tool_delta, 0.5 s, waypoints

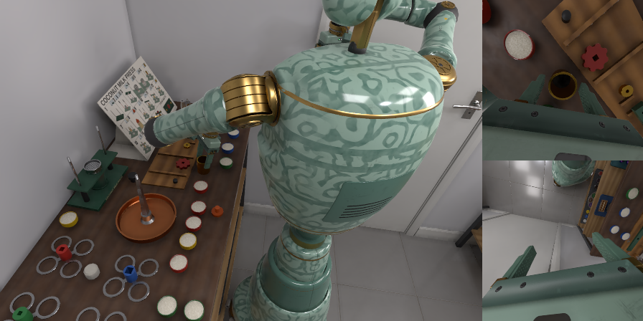R 345 491 1077, 0 100 0, -96 0 -28, 110. L -116 833 924, -22 97 -13, -48 0 88, 66. Base. Camera 892, 3 67 74, 100 -4 0

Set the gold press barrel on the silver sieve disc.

R500500500 L498500509500500500500 B500500500
